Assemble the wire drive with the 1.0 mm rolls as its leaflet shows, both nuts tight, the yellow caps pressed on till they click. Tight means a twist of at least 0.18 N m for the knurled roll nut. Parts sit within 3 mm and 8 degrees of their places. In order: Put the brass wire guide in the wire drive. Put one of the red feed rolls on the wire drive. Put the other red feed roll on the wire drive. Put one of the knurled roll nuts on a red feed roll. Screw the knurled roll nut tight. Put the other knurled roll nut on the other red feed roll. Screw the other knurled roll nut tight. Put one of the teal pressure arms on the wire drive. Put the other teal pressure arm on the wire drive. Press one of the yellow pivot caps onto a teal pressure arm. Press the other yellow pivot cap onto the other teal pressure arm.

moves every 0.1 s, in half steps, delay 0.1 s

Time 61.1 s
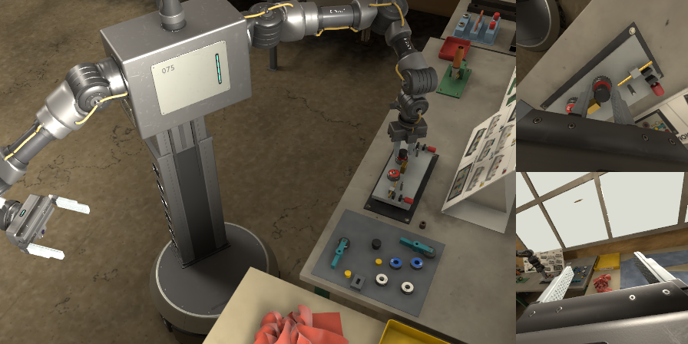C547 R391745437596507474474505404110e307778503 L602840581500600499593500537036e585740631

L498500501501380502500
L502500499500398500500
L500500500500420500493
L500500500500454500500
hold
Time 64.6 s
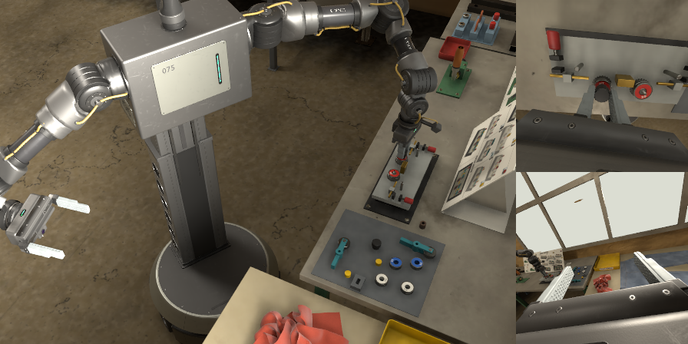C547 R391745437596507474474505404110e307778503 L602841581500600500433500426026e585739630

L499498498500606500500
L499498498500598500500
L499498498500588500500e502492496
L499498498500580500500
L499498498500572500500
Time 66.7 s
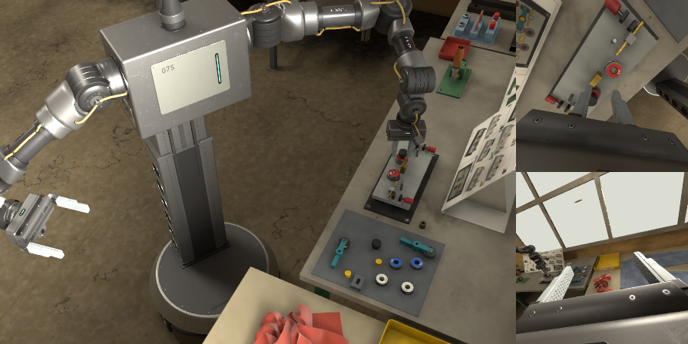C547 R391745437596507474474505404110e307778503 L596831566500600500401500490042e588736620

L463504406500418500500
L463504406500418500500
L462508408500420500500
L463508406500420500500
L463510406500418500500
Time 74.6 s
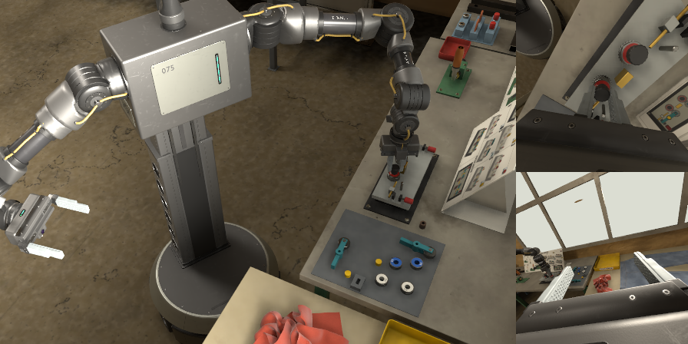C547 R391745437596507474474505404110e307778503 L593840563500600500599500486025e588742616

L499502498498626501500
L499502498500628500500e502488493
L499502498500628500500
L499500498500628500500
L499500498500628500500
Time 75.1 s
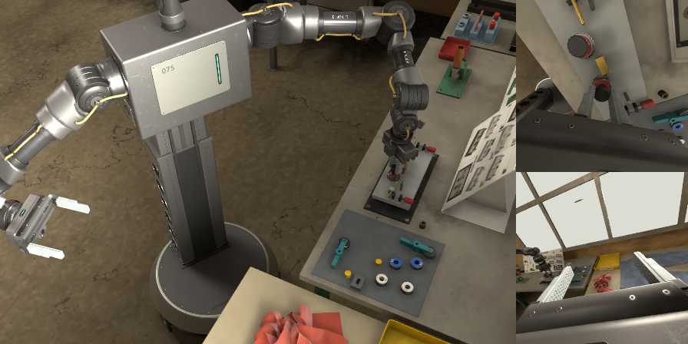C547 R391745437596507474474505404110e307778503 L593840563500600500522500402025e588739615

L499500498501628502500
L499500498500628500500
L499500498500628500500e501490492
L499500498500628500500
L499500498500628500500
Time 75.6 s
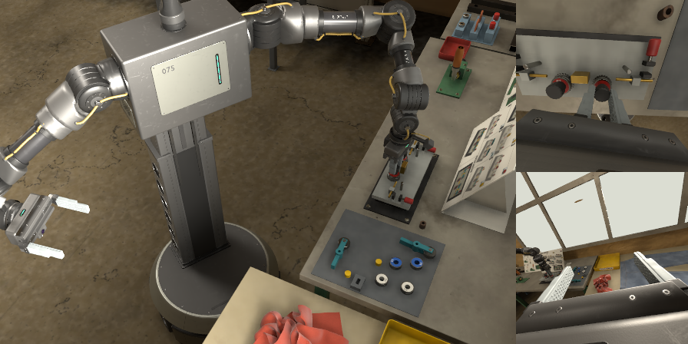C547 R391745437596507474474505404110e307778503 L593840563500600500430500428025e588738615

L499500498500628500500
L499500498500628500500e501490494
L499500498500626500500
L499500498500628500500
L499500498500624500500
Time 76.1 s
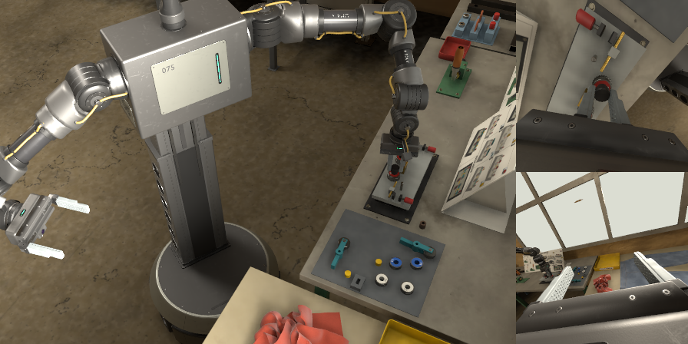C547 R391745437596507474474505404110e307778503 L593840563500600500404500529025e588736614

L499500498500606500500e501490492
L499500498500582500510
L499500498500546500500
hold
hold
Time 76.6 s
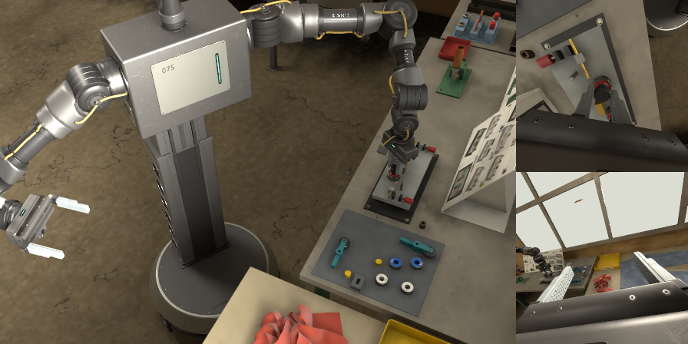C547 R391745437596507474474505404110e307778503 L593840563500600500456500590035e588734612

L501500502500494500500
L501498502500466500500
L501498502500430500500
L500500500500402500500
L500500500500388500500
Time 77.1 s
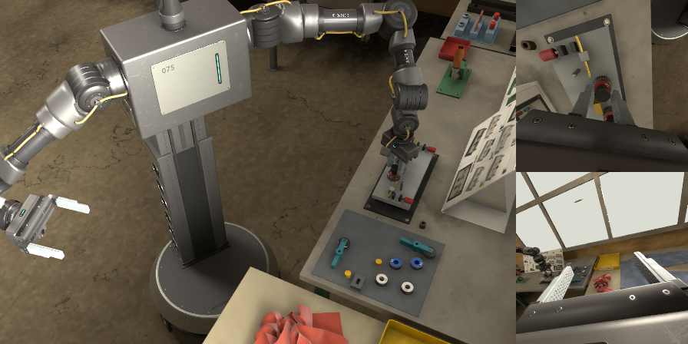C547 R391745437596507474474505404110e307778503 L593839563500600500437500578035e588735613

L500500500500382500500e500504503
L500500500500380500500
L500500500500380500500
L498500501500380500500
L500500500500380500500
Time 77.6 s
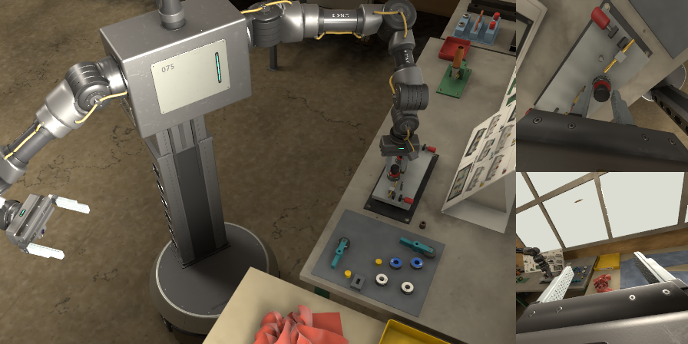C547 R391745437596507474474505404110e307777503 L593840563500600500403500478035e588737614

L500500500500380500500e500506500
L500500500500380500500
L499498498500378500500
L498500501501380502500
L501500502501380502500e500506500
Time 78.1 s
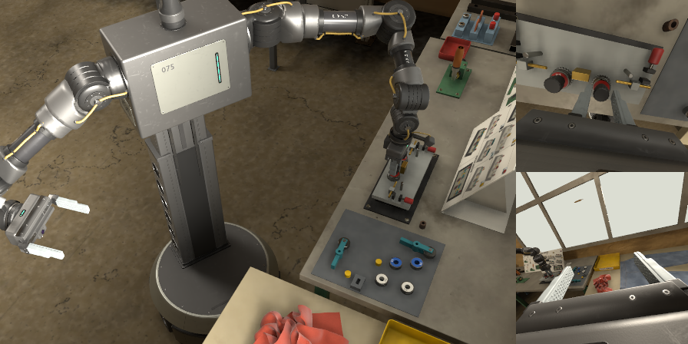C547 R391745437596507474474505404110e307777503 L593839563500600499461500408035e588739615

L501500502500382500500
L500500500502380499500
L500500500500380500500
L500500500500380500500e500502500
L500500500500380500500
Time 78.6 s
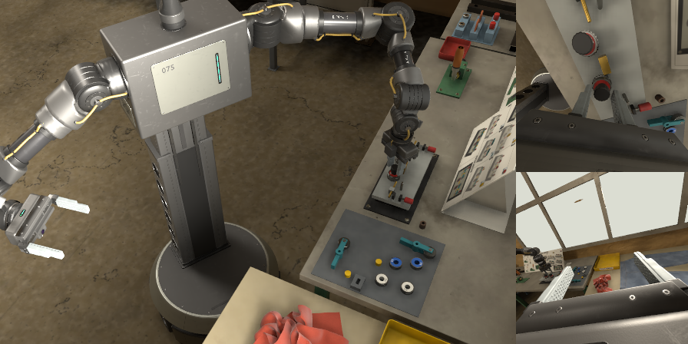C547 R391745437596507474474505404110e307777503 L593840563500600500567500426035e588741616

L499500498500380500500
L500500500500380500500
L501500502500382500500
L500500500500400500500
L498500501501426502465e500498497
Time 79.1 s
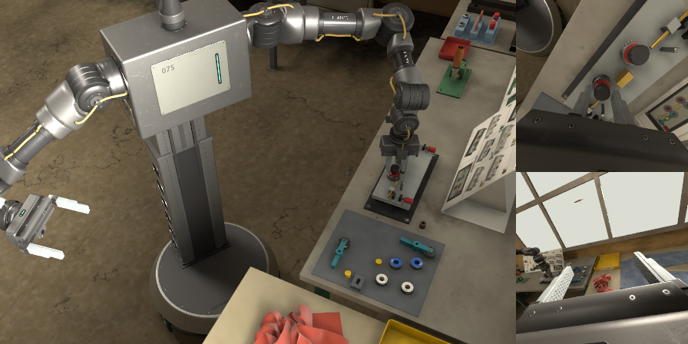C547 R391745437596507474474505404110e307778503 L593839563500600500599500510035e587742617

L500500500501458502500
L499500498500484500500
L499500498
hold
L499500498500500500500
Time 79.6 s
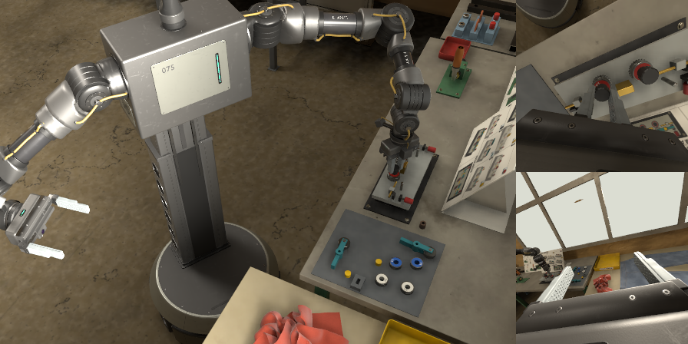C547 R391745437596507474474505404110e307777503 L593840563500600500590500544025e587742616

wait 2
L499500498500536500500
L499500498500572500500
L499500498500600500500
L499500498500612500500
L499500498500620500500e502488496
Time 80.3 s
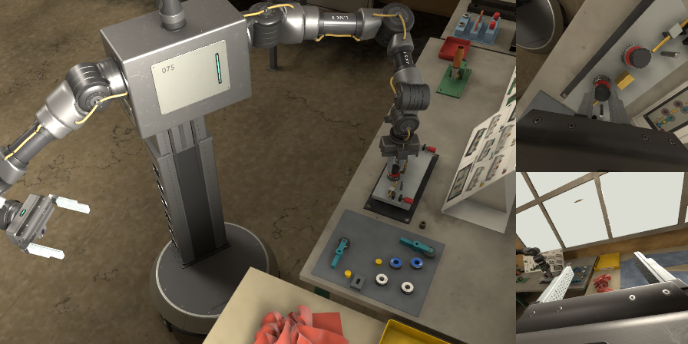C547 R391745437596507474474505404110e307778503 L593840563500600500600500495025e588742616

L499500498500622500500
L499500498500622500500
L499500498498620501500
L499500498498622501500
L499500498500622500500
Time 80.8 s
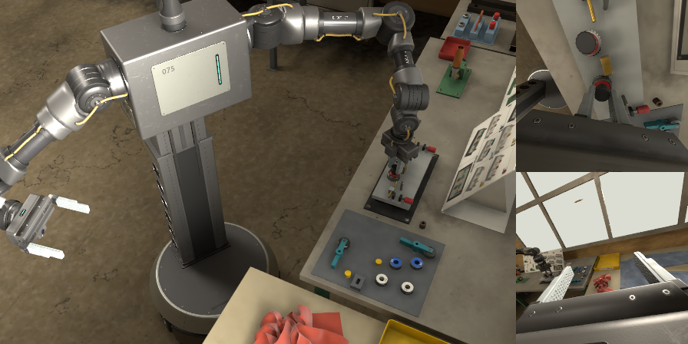C547 R391745437596507474474505404110e307778503 L593840563500600500537500407025e588740615

L499500498500620500500e501490494
L499500498500622500500
L499500498500620500500
L499500498500622500500
L499500498500620500500
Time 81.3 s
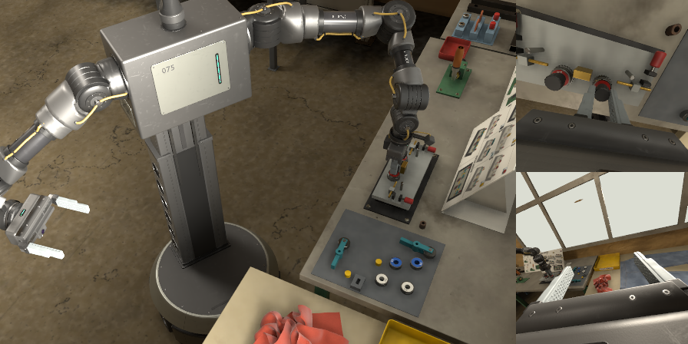C547 R391745437596507474474505404110e307778503 L593840563500600500447500415025e588739615

L499500498500622500500e501488494
L499500498501622502500
L499500498501622502500
L499500498500620500500
L499500498500620500500
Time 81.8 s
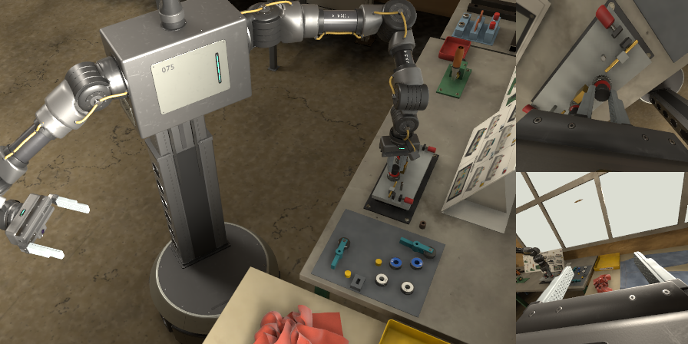C547 R391745437596507474474505404110e307777503 L593840563500600500401500514025e588736614

L499500498500620500500e501488494
L499500498500616500500
L499500498500600500500
L499500498500576500510
L499500498500544500500
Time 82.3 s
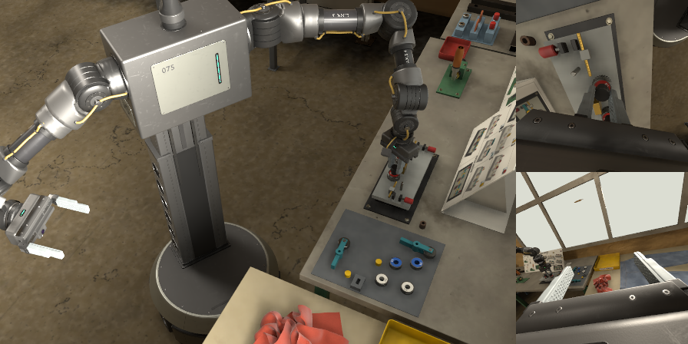C547 R391745437596507474474505404110e307778503 L593840563500600500449500586025e588735613

hold
hold
L501500502500494500500
L501500502500464500500
L501500502500428500500
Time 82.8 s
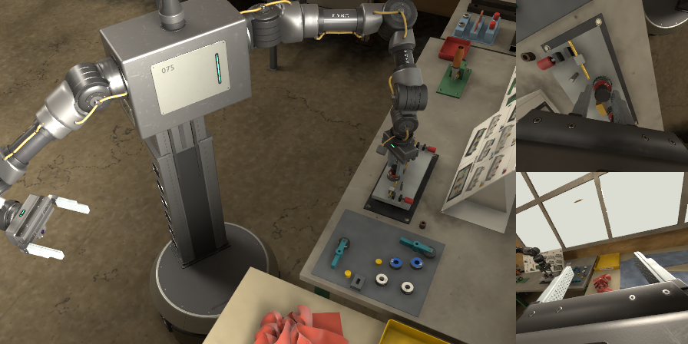C547 R391745437596507474474505404110e307777503 L593840563500600500453500588035e588735612

L500500500500400500500e500502503
L500500500500386500500
L499500498500380500500
L500500500500376500500
L500500500500376500500
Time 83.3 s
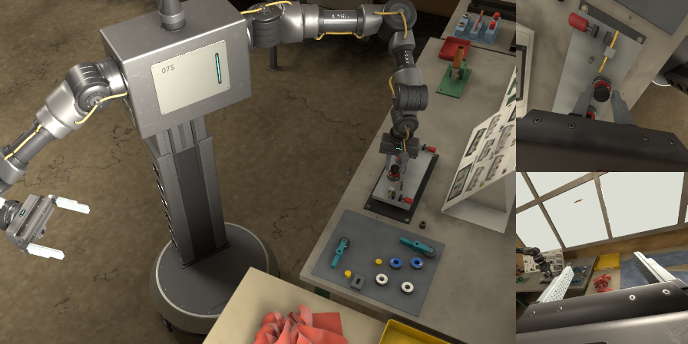C547 R391745437596507474474505404110e307777503 L593840563500600500400500507035e588737614

L500500500500376500500e499504506
L500500500500378500500
L500500500500378500500
L500500500500378500500
L500500500500378500500e500504503
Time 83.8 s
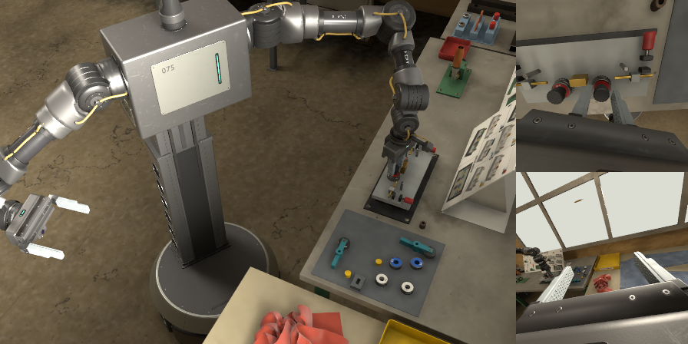C547 R391745437596507474474505404110e307778503 L593840563500600500446500416035e588739615

L500500500500378500500
L500500500500378500500
L498500501500378500500
L500500503500378500500
L500500500500376500500e500502500
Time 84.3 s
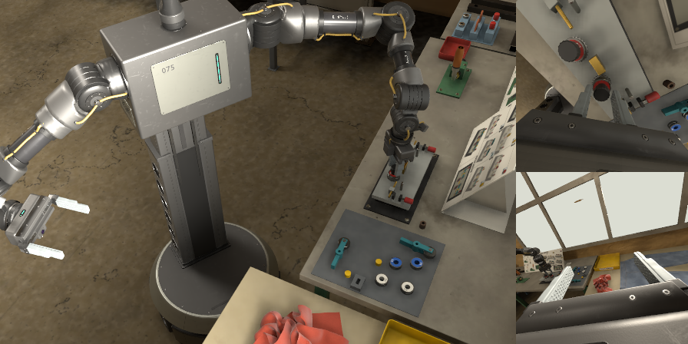C547 R391745437596507474474505404110e307778503 L593840563500600499547499412035e588741616

L500500500501378502500
L499498498501378502500
L500498500500376500500
L500500500502376499500
L500500500500378500500e500502500
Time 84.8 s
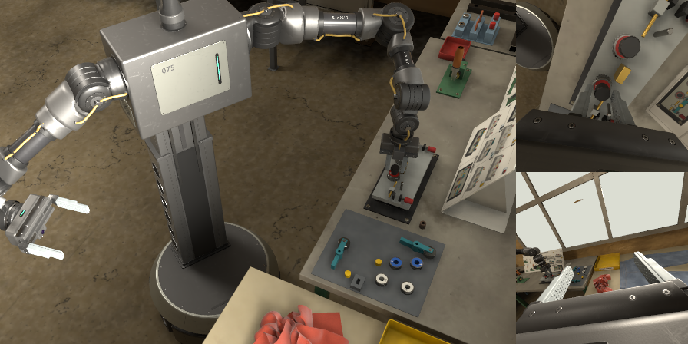C547 R391745437596507474474505404110e307778503 L593840563500600500600500499035e587742616

L500500500500378500500
L500500500500382500500
L498502501500398500500
L500500500500422500465
L500500500500456500500
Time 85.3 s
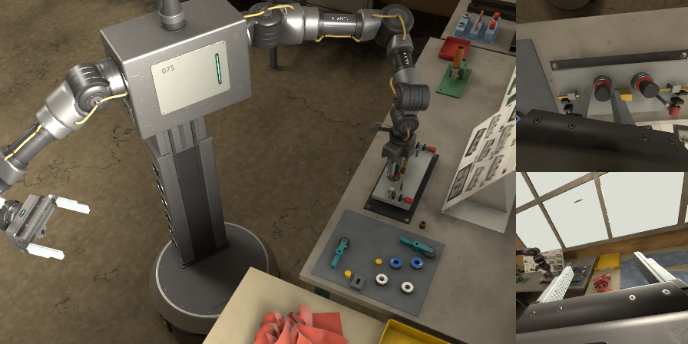C547 R391745437596507474474505404110e307778503 L593840563500600500566500575035e587743617

hold
L500500500500498500500
hold
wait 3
L499500498498536501504
L499500498498572501500
